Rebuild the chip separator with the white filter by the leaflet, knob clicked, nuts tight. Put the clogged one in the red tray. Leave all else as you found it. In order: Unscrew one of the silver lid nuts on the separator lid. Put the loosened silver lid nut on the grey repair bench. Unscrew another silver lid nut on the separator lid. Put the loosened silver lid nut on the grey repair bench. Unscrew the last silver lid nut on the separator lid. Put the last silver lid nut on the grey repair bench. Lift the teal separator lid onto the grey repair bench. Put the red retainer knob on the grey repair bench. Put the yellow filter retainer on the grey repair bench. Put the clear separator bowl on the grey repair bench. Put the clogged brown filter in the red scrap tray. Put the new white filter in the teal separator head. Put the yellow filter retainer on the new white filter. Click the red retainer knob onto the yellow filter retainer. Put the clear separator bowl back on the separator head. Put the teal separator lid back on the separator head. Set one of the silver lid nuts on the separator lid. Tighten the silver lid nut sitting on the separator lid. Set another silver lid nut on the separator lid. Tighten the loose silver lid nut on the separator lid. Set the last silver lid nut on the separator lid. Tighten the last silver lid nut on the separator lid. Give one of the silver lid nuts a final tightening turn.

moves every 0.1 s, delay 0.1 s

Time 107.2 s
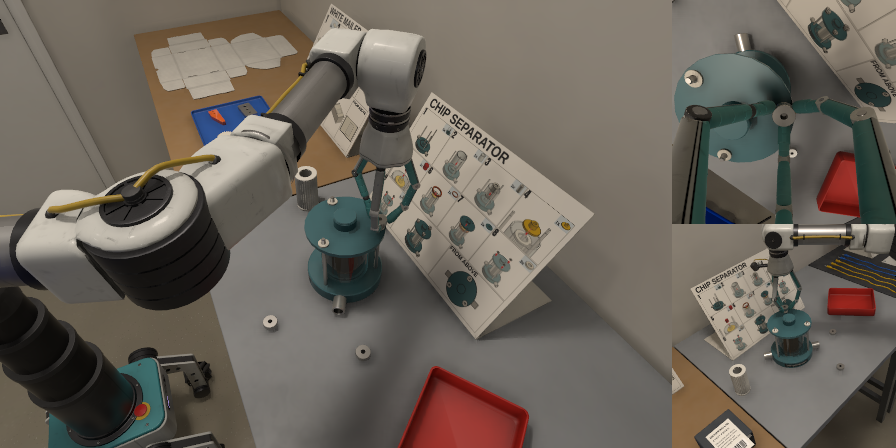C546 R513637380500600500572500430022t500482699i515509699m484508699e454570309

R498498500500432500500t500512496i485490494m517491494
R498498500500423500500i485489494e500504500
R498498500500419500500
R498497500500418500500t500514496i483488493m519490493e500500501
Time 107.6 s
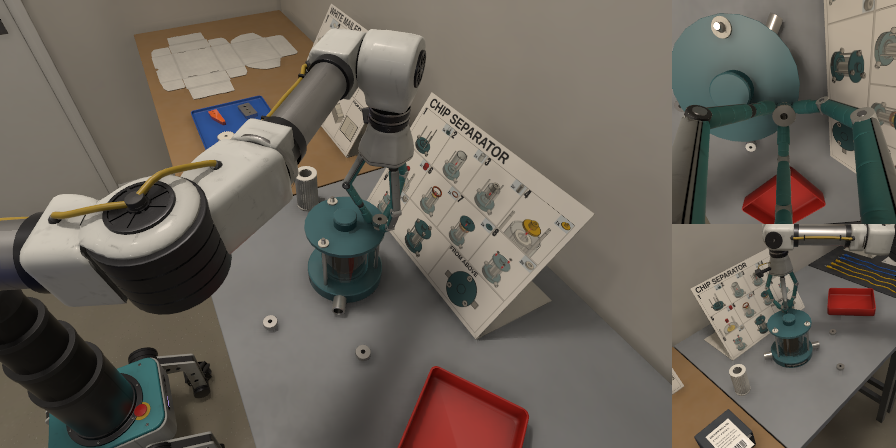C546 R513637380500600500600500499022t500482699i515509699m484508699e454571309

R498497500500417500500t500516495i480487492m522489492
R498497500500417500500t500518494i478485490m524488490
R498498501500417500500e500503502
R499498501500417500500m524487490
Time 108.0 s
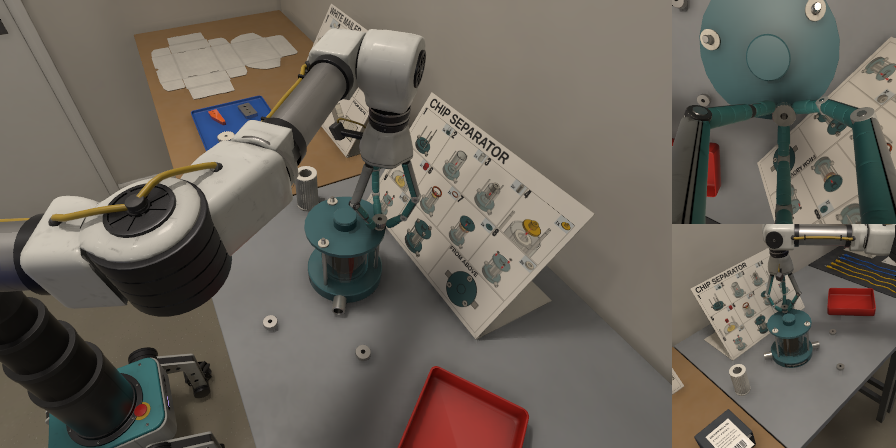C546 R513637380500600500563500578022t500483699i515509699m485509699e454572308

R499498501500417500500
R498497501500417500500e500501503
R498498501500417500500
R498498501500417499500
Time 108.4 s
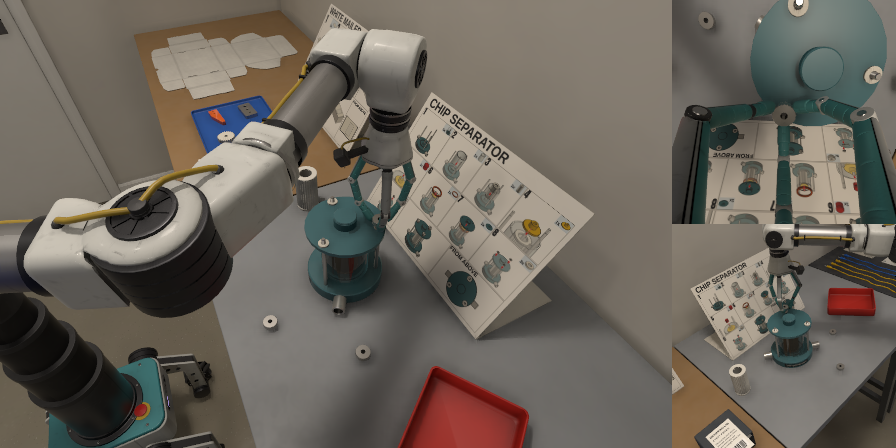C546 R513637380500600500479500598022t500483699i515509699m485508699e454572309

R498498501500417499500e500501501
R498498501500417499500
R498497500499417500500
R498498500499417500500
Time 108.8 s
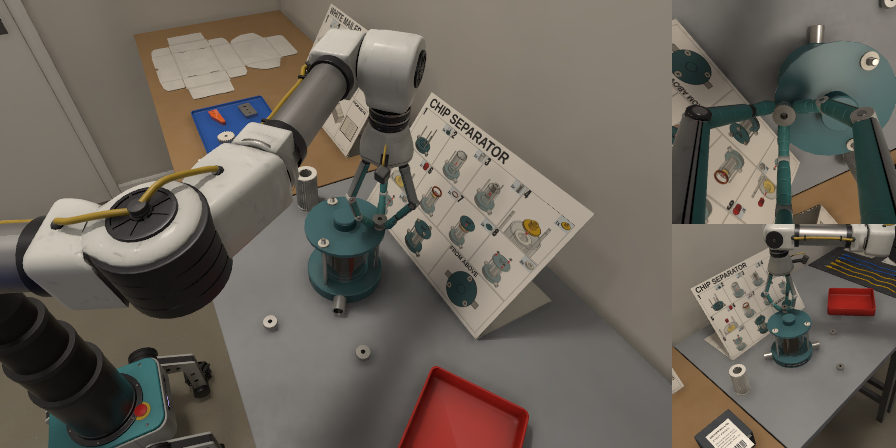C546 R513637380500600500411500545022t500483699i515509699m485508699e454572309

R498498501500417500500e500500502
R498498500500417500500
R498497500500418500500
R498498501500422500500
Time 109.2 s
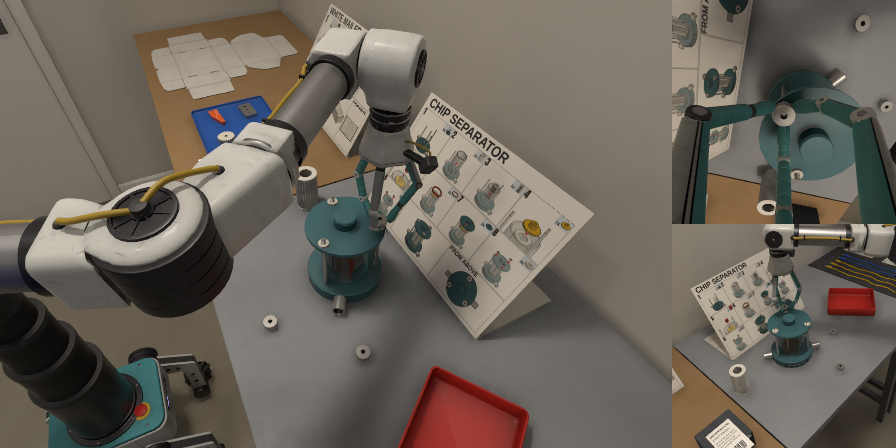C546 R513637380500600500409500459022t500483699i515509699m485508699e454573309

R498498501500442500500
Ri478484490m524488490
R498498500500485499500
hold
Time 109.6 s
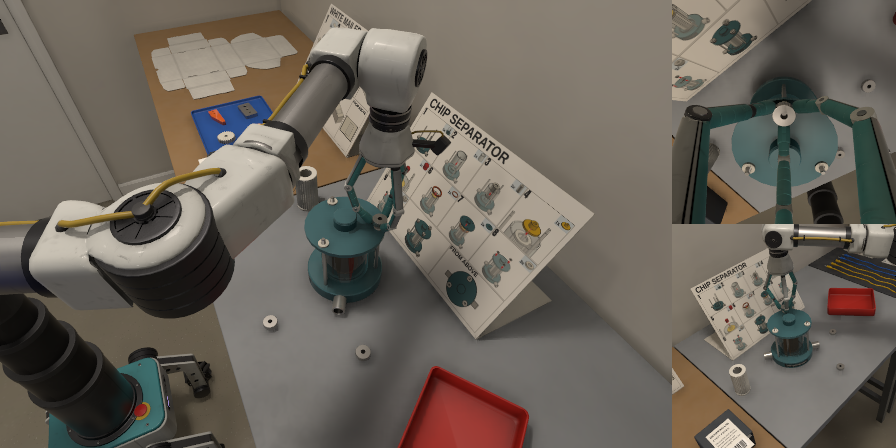C546 R513637380500600500440500420022t500483699i515509699m485509699e454574309

hold
hold
R499497501500501500500t500513496i483488493m518491493
R499497501500502500500t500504499i494496498m506497498
R499497501500504500500t500499500i501500500m499500500
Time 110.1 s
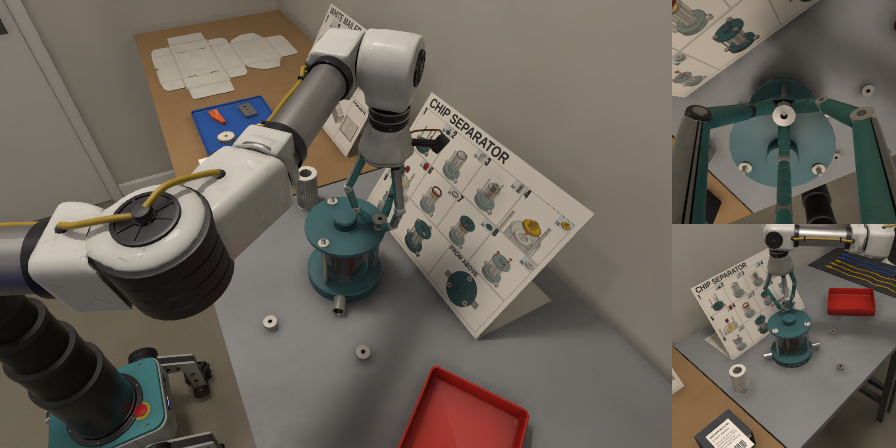C546 R513637380500600500441500420022t500482699i515509699m485509699e454574309

R498498500500509500500t500499500i501500500m499500500e500497501
R498498500500529500500t500498500i501501500m499500500
R498498500500551500500t500498500i502501500m499501500
R498499500500568500500t500494500i505503500m495503500e500499501
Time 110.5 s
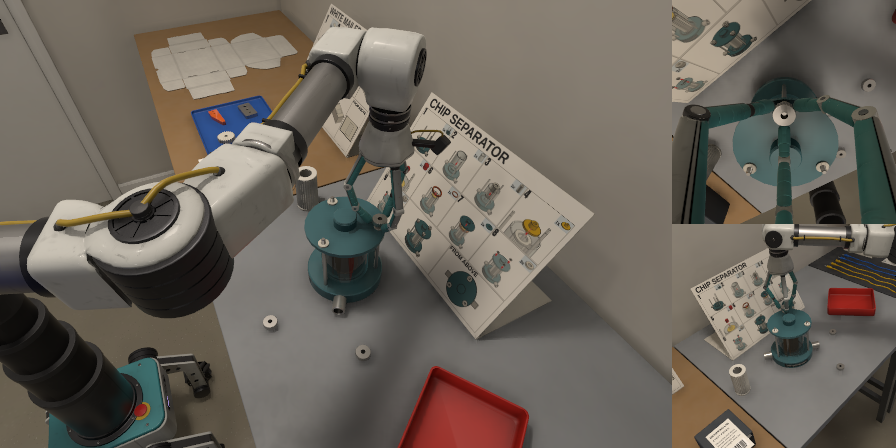C546 R513636380500600500428500431027t500480699i517510699m483510699e454573309

R498499501500577500500i505503500m494503500
R498499501500580500500
R498499501500581500500e500499502
R498499501500582500500
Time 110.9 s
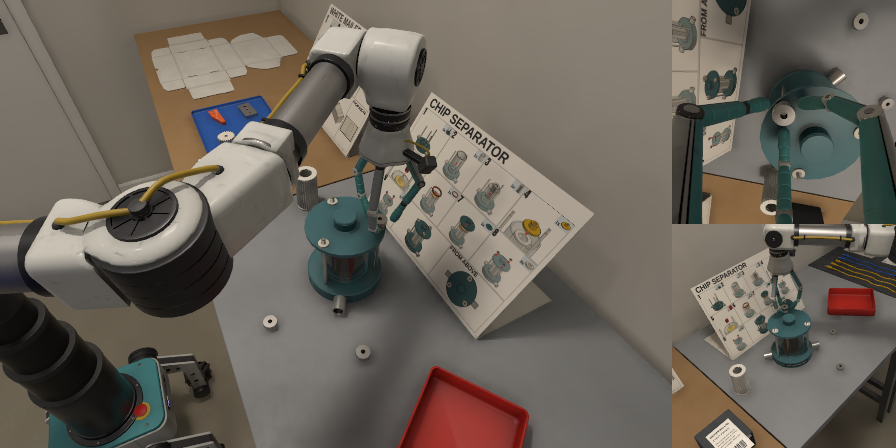C546 R513637380500600500401500515039t500474699i522513699m477513699e454573309

R499499500500582500500
R499498500500582500500t500499501e500498502
R499499500500582500500
R498499500500582500500
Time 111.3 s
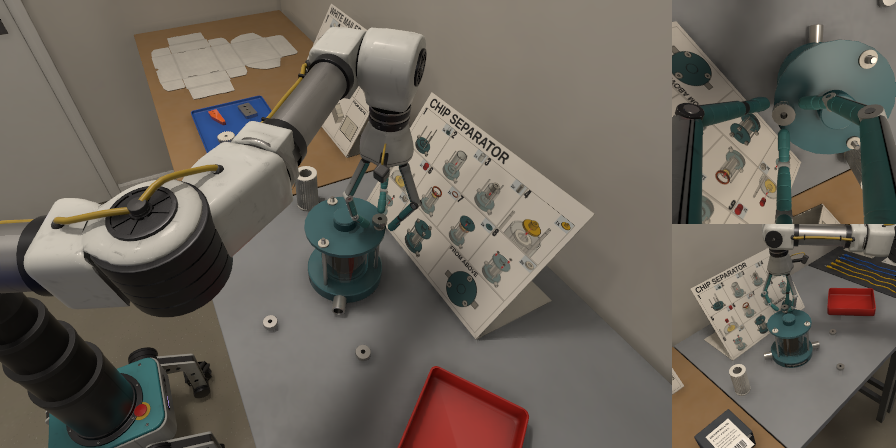C546 R513637380500600500440500580040t500474700i523513699m477513699e454572309

R498499501500582500500e500498502
R498499501500582500500
R498498500500582500500
R498498500500582500500
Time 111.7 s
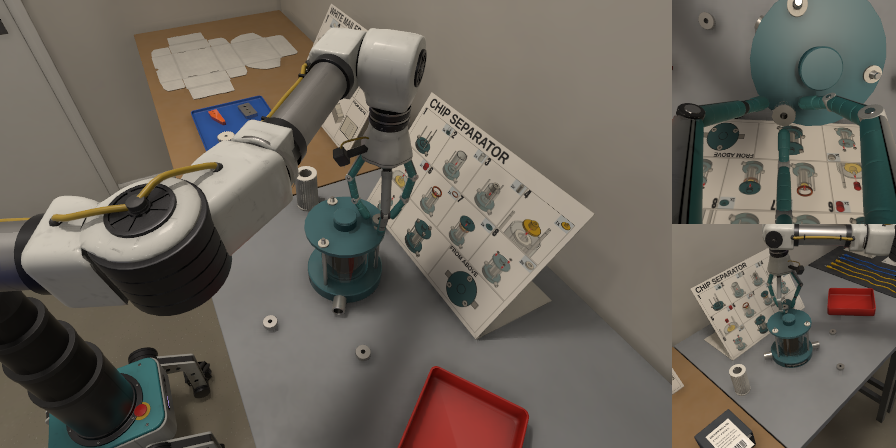C546 R513637380500600500524500597040t500473700i523513699m477513699e454571309

R498498500500582500500e500498501
R499499500500582500500
R499499501500582500500
R498498501500582500500e500498502
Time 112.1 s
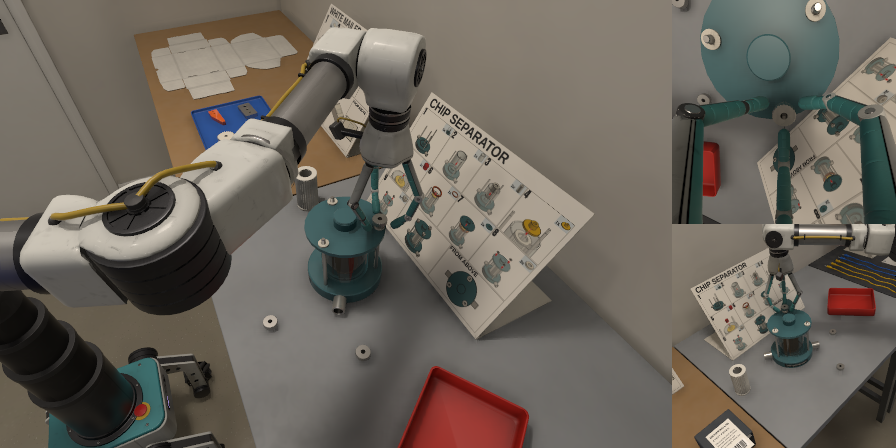C546 R513637380500600500594500533040t500473700i523513699m477513699e454571309

R498498501500582500500
R498498500500582500500
R498499500500582500500e500499501
R498499500500582500500
